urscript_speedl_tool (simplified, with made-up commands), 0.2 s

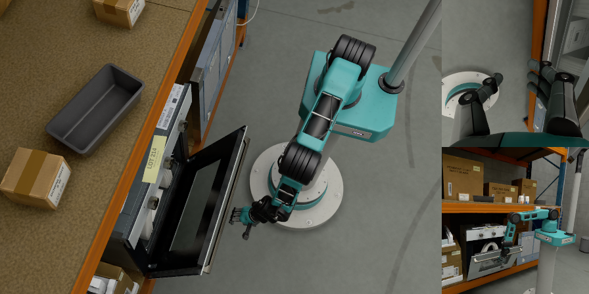R 104 1637 540, -39 91 13, -88 -41 25, 34, tips 0 -25 122, 19 23 123, 0 23 123, -19 23 123. Camera 2175, 2 89 46, 100 -2 0

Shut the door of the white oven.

speedl(in_tool([0.005, -0.001, 0.012, -0.02, 0.02, 0.03]), a=5)
rq_move(174)
set_thumb([0.000, 0.000, 0.000])
set_index([0.000, 0.000, 0.000])
set_middle([0.000, 0.000, 0.000])
set_ring([0.000, 0.000, 0.000])
